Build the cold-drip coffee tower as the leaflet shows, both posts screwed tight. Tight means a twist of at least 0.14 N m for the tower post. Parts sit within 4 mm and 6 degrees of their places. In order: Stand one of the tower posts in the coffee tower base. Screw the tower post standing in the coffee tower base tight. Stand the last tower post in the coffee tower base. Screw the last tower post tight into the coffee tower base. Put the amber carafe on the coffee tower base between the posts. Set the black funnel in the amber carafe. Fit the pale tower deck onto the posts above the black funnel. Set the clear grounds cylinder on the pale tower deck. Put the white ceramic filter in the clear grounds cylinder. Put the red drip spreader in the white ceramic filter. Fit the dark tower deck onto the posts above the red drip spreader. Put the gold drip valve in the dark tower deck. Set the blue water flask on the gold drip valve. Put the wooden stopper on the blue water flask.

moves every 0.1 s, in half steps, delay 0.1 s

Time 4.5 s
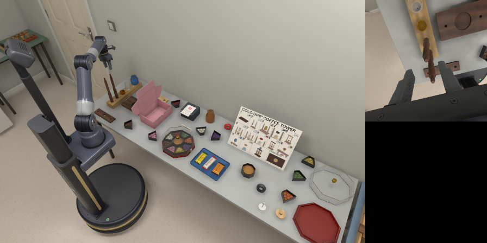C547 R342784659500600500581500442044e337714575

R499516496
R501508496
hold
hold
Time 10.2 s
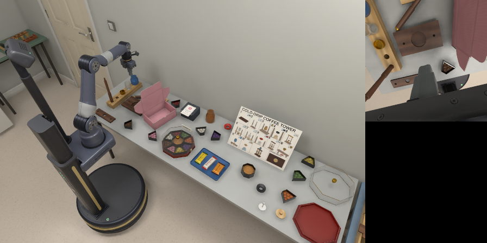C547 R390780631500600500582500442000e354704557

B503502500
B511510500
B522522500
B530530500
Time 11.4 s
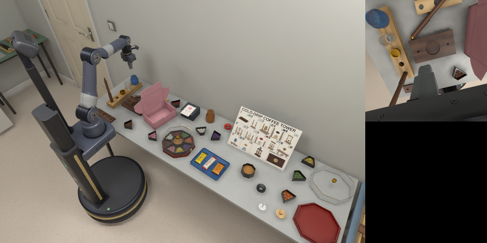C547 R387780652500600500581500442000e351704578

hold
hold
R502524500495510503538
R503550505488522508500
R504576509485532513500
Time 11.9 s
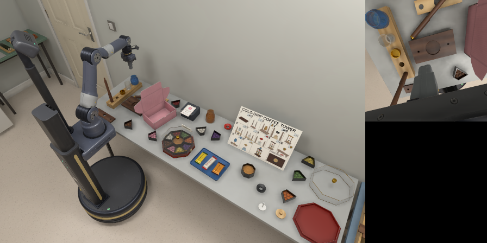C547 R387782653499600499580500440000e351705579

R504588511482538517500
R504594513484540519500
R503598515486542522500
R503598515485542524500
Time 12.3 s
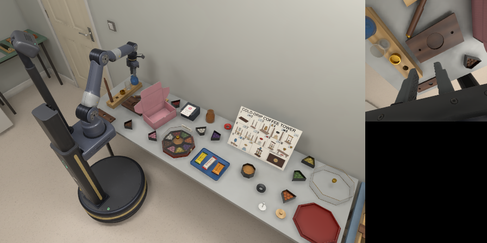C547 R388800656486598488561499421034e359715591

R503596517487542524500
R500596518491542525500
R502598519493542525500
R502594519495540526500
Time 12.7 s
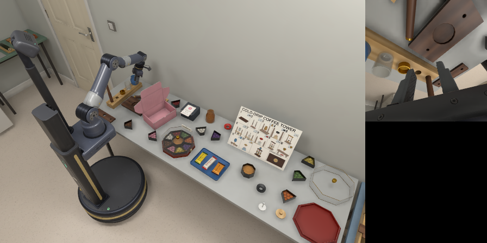C547 R389822660464592486533499406038e370732602

R502590519497540524500
R502578519500536522500
R503564515500530518500
R502548511502522513500
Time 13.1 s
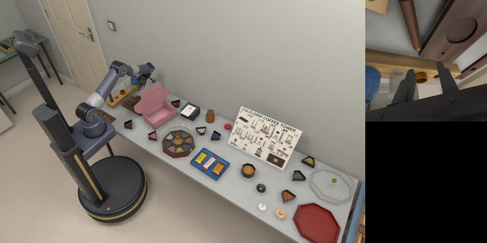C547 R389842664445583497505499400038e379749606

R501530506502514509500
R500512502501506504500
hold
hold
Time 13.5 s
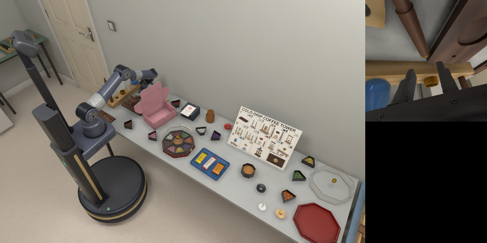C547 R390849666439579504493499400038e382756607

hold
hold
R500520500
R502542500
R502554500500498500500
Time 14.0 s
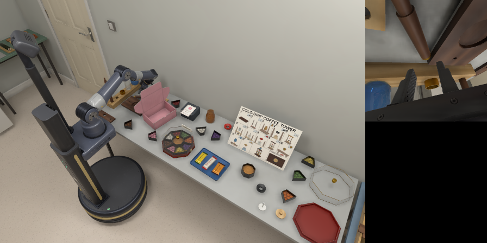C547 R390852666439579504493499400038e383758607

R500554498
R500548498
R500540498
R500530500
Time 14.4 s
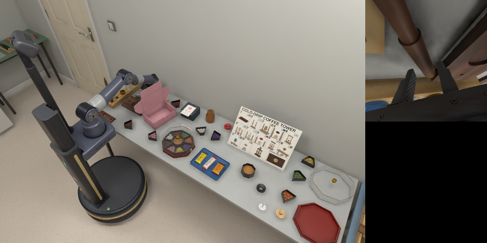C547 R390864666439579503494499400038e384767609

R498522498
R500510500
hold
hold
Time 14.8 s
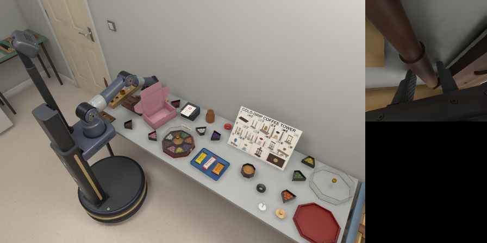C547 R390868667439579503494499400038e384772609

R498498498
hold
R500498498500500500462
R500498498
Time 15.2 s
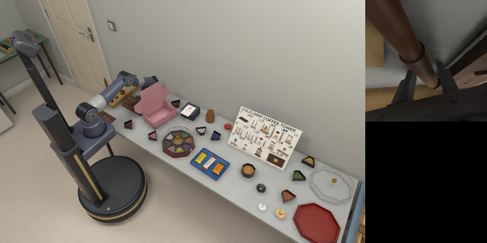C547 R390868666439579503494499400038e384772609

hold
hold
R498496498
R498480498
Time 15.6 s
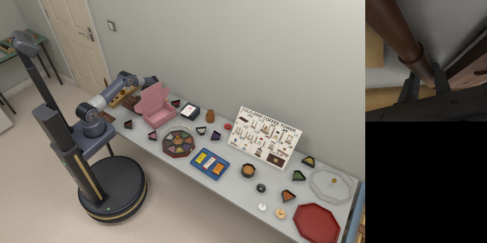C547 R390868666439579503494499400025e384772609

R500464500
R500456500
R500458498
R500466498
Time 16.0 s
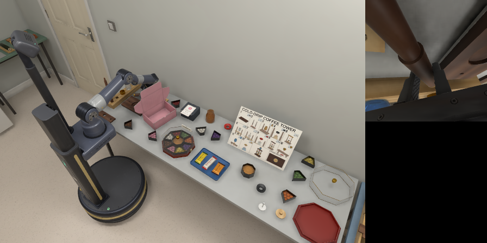C547 R390861666439579503494499400025e384767609

R500474498
R498484498
hold
hold
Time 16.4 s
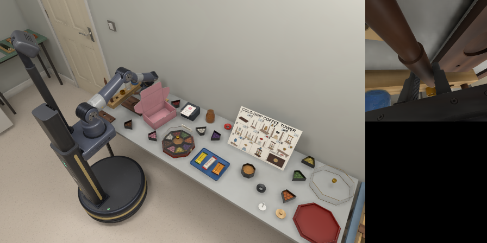C547 R390856666439579503494499400025e383762608

hold
hold
R500486492502484490500
R499474485501468482500
R499464485501460476500
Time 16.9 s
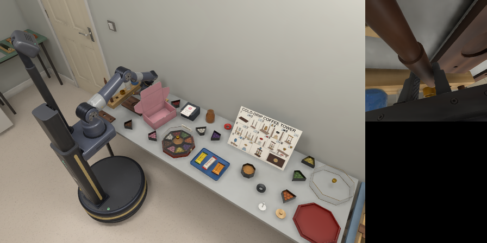C547 R390855666442582499502500400025e383761608

R499462484503456474500
R499460484505452473500
R499462484507454475500
R497464485510454478500
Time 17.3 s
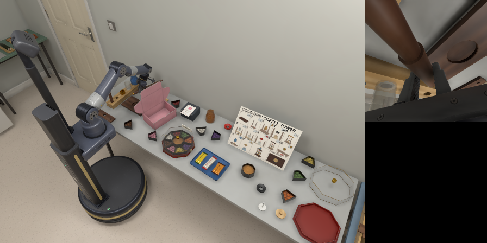C547 R389847662462591486535500406025e375750609

R496466487510452480500
R494470489512452480500
R492476490514452482500
R489482492513450486500
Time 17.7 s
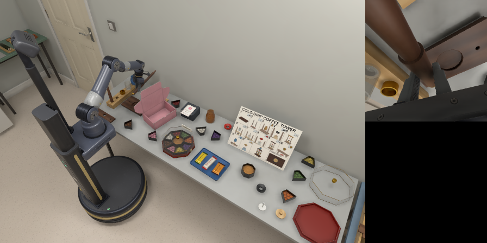C547 R388841660482597484565500424025e367738607

R485484493512448490500
R483488493512450492500
R483490493514450492500
R483490495514450492500
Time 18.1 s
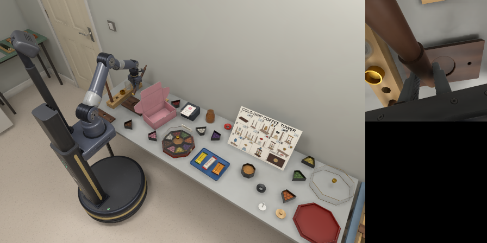C547 R385838659495599489589500454025e361729604

R481490494513450494500
R481490494513450496500
R481488494515448499500
R480490496516448501500
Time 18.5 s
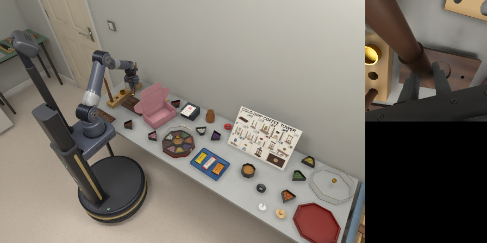C547 R381836658501600498600499491025e357723600

R476490495516448501500
R473490495518452503500
R468490496519454506500
R462490499523456509500
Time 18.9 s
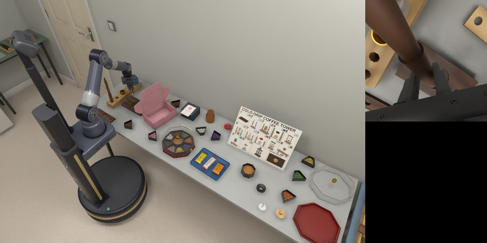C547 R376835658497599511596500528025e354717596

R453488501526458513500
R443488501529462518500
R436488502533464521500
R430488503532466525500
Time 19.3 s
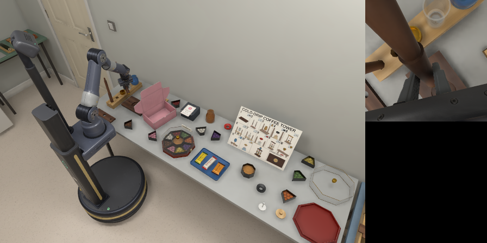C547 R365833658481594527583500556025e354713591

R424488504533468529500
R426490502533470531500
R433496501529474528500
R445504501524478525500
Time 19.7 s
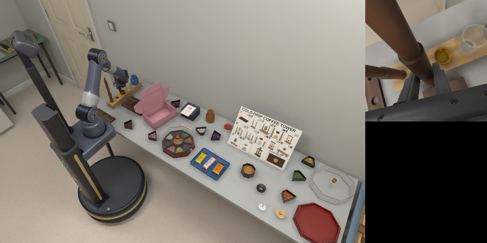C547 R349831659456580541568500573025e355713591

R457512500517484520500
R472520499511488514500
R478526498508492510500
R486530497505494507500
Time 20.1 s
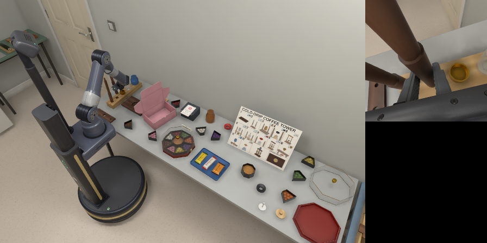C547 R341835659442568544560500580025e358719596

R491532496503496505500
R496532497
R498526498
R500516498
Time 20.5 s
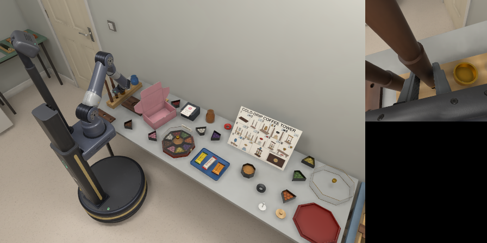C547 R339842659439566544558500581025e360725601

hold
hold
hold
R500502498
R500508498
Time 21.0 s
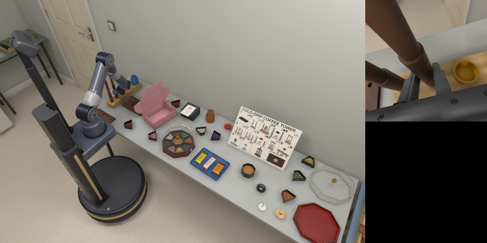C547 R339843659439566544558500581025e361727602

R500512498
R500512498
R500512498
R500510498
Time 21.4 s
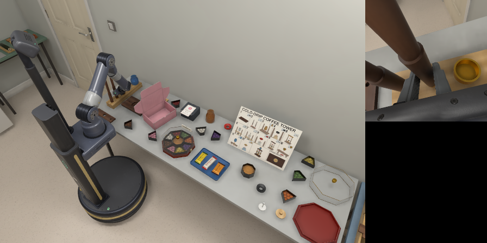C547 R339846659439566544558500581025e361729604

hold
R500512498
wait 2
R500502498
R500496498
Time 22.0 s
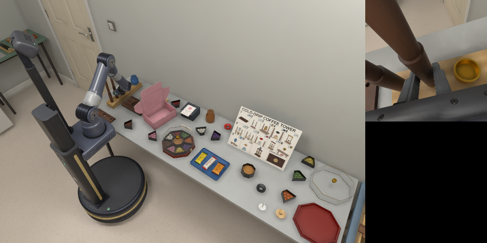C547 R339846659438565544558500581025e362730604

R498492500
hold
R498498500
R500502500
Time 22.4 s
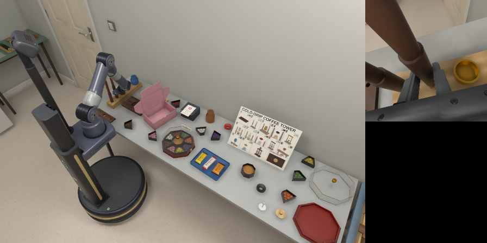C547 R339845659439566544558500581025e361728603

R500504498
R500506498
R500506498
R500504498
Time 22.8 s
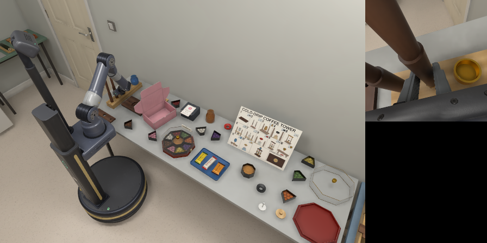C547 R339847660439566544558500581025e361729604

R500502498
hold
hold
hold
R500506498
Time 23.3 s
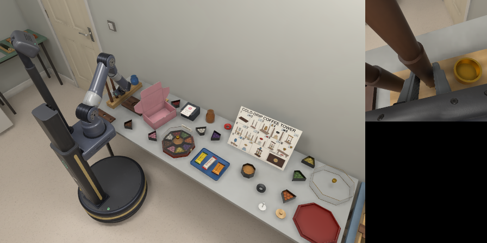C547 R339847660439566544558500581025e361730605

R500516498
R500518498
R500516498
R500512498
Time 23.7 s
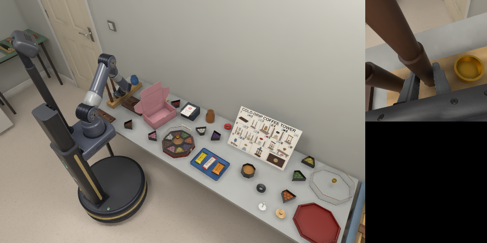C547 R339850660439566544558500581025e362732606

R500510498
hold
R500500498
hold
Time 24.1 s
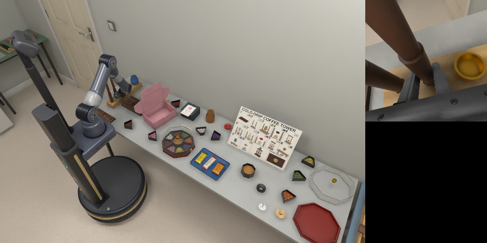C547 R339853660439566544558500581025e362734607

hold
R500498498500500500519
hold
hold
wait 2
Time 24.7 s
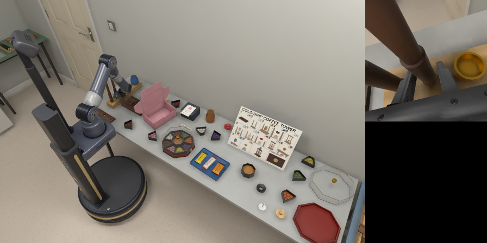C547 R339852660439566544558500581042e362734607

hold
R508490491
R522476482
R534464474
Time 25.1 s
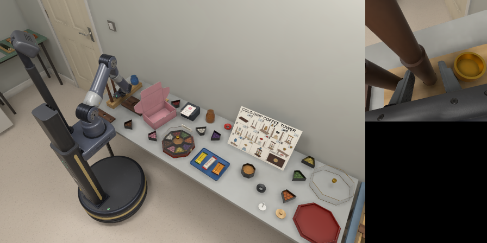C547 R340852659439566544558500581044e363734606

R536458470
R534456472498504498500
R533458476495510495500
R532456480492516490500
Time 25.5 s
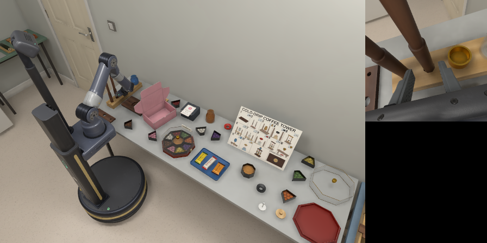C547 R347844654440566544559500581044e366726599

R532452480490522488500
R530446481483532482500
R528442483474544479500
R523442484472550478500
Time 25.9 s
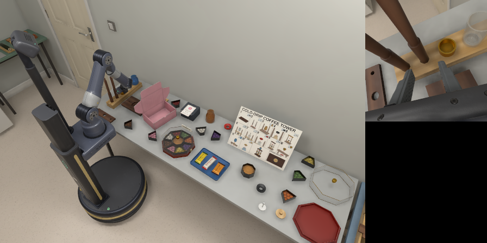C547 R354833650454575547572500569044e361714588

R521448488473546482500
R518452489472544484500
R514450491474544489500
R512448490475544491500
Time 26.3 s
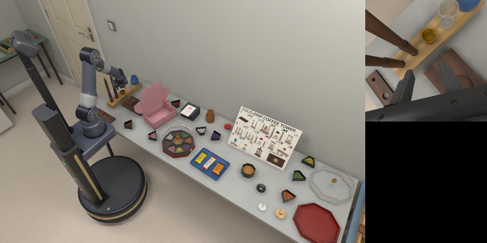C547 R359822647482589541591500541044e348702576

R512444490473546493500
R508434491470554496500
R503422493469562500500
R499416496471566502500
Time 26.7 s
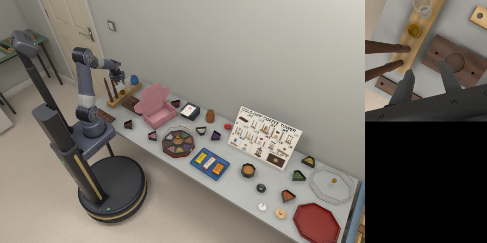C547 R361810646498597526600500507044e341698569

R490418498473564505500
R478432508478554506500
R468446518485544505500
R456466528489532506500
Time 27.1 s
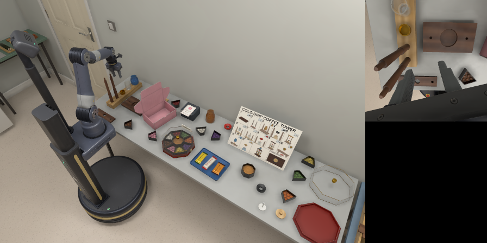C547 R359792646503600506593499462044e338697568

R446478536493524505500
R445490540498516502500
R448496539500510500500
R460500529502508502500
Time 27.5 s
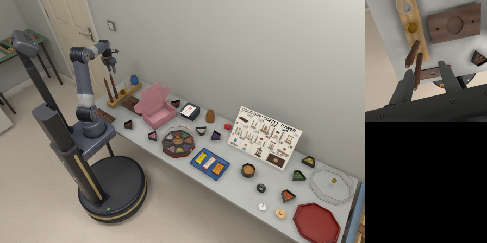C547 R348787654501600500584499445044e336700575

R474500519
R488500508
R496498501500500500500
hold
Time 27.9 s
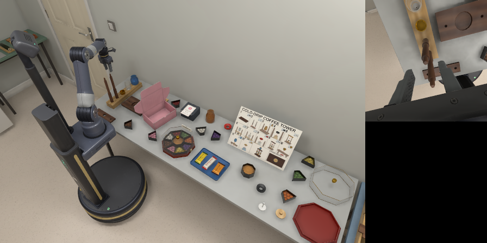C547 R341787659501600500582499442044e334702578

hold
R501520496
R501542496
R500556498
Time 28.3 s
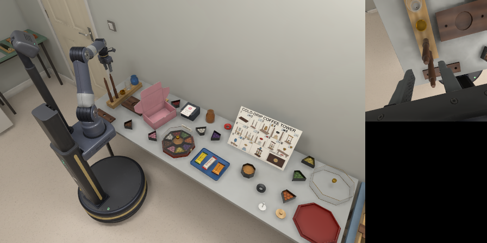C547 R341789659501600500582499442044e334702579

R502562498
R502566498
R500564498
R500558498
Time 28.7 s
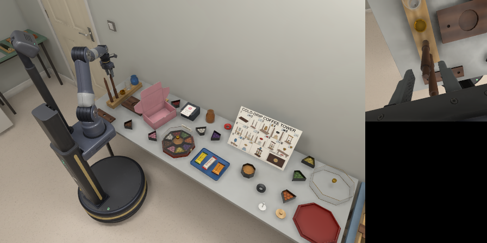C547 R341802659501600500582499442044e334705584

R500548498
R501536496
R500524498
R500512498
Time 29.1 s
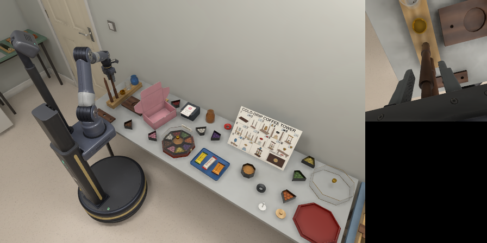C547 R341813659501600499582499442044e335707588

hold
hold
hold
R502498498500500500460
R502498498500500500460
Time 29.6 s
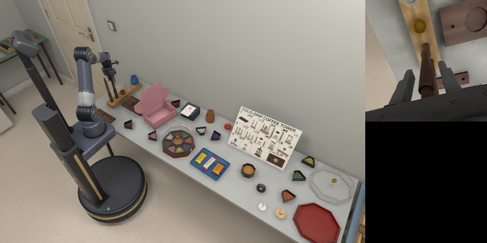C547 R341815659501600500582499442044e335708589

R500498498500500500460
hold
hold
hold
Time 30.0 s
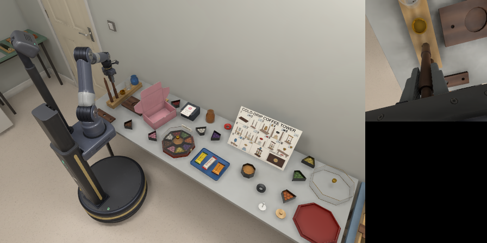C547 R341815659501600500582499442020e335708589

R500484498
R500458498
R503428496
R503404496
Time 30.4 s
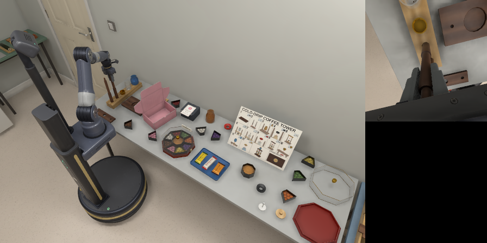C547 R341811659501600499582499442019e335707587

R505398495
R509402494
R523416486
R539436475
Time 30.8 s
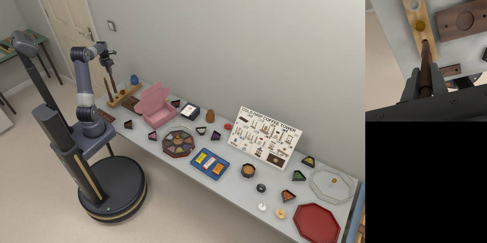C547 R342790658501600500582499442019e334702579

R560458463
R579480452
R590492446
R592498445
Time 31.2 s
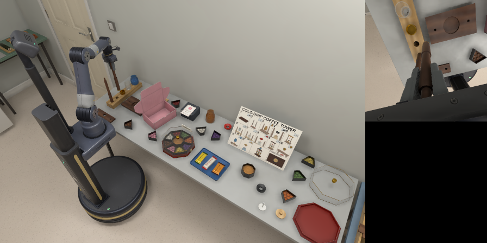C547 R354781651500600500582500442019e338698571

R594498445
R597498443
R594498445
R594500445
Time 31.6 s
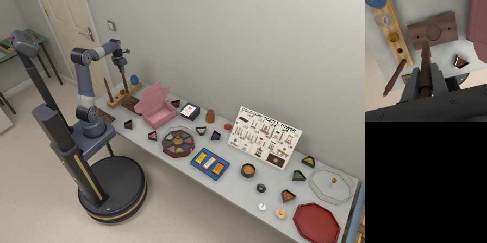C547 R375780639500600500582500442019e343697565

R585508449
R576522454
R558542464
R539562477
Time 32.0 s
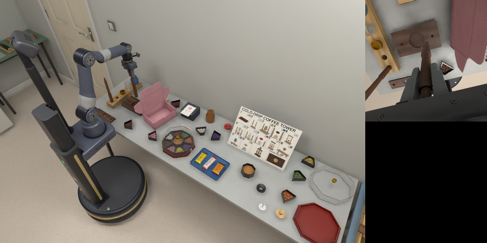C547 R394783629500600500582500442019e348697562

R521574488
R509576496
R500564498
R498546498
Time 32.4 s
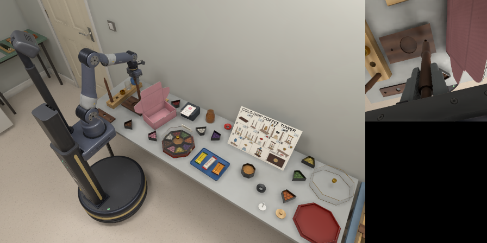C547 R399798626500600500582499442019e353699566

R500526498
R500510498
hold
hold
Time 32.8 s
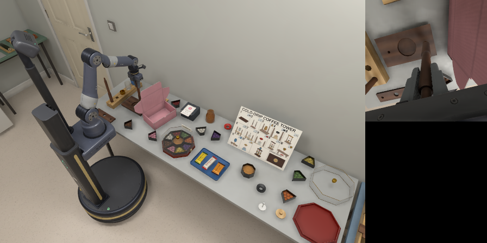C547 R399805626501600500582499442019e355701569

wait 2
R500510502
R499524504
R500526502
R500518500
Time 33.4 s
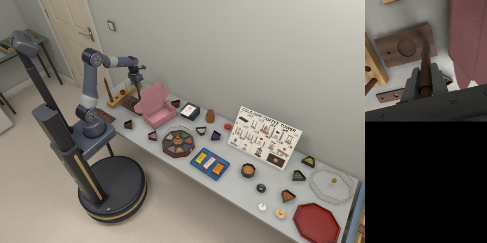C547 R399807626501600500582499442019e356702570

R498514498
R498512498
R500506498
hold
